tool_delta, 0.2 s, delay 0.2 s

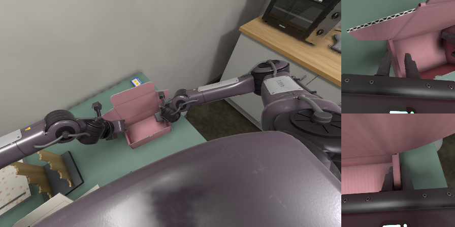R -48 669 378, -23 85 46, 89 0 45, 12. L -226 581 262, 10 88 47, 98 -18 12, 26. Base. Head -26 60. Camera 1514, 0 87 49, 100 0 0

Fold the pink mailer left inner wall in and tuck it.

R504499491503500498514 L498502492501498503500 B500500500
